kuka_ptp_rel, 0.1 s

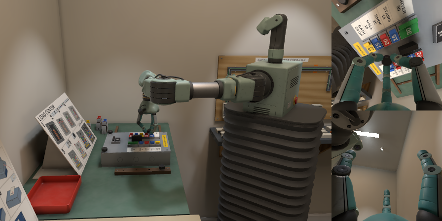R joints -19 20 -10 136 -151 -77 -24, 205 -202 345, -1 15 99, 90 -43 7, 142, tips 0 -82 147, 71 41 147, -71 41 147. L joints 93 59 -95 105 -123 106 58, 472 335 129, 0 1 -100, 71 70 0, 19, tips 0 18 146, 15 -9 146, -15 -9 145. Torso joints 386. Base. Camera -332 1317 604, 56 -78 -29, -81 -59 1

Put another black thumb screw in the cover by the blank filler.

L: PTP_REL {A1 -1.63, A2 -1.73, A3 2.14, A4 0.51, A5 -1.63, A6 1.13, A7 13.23}
L: GRIP(4.6)
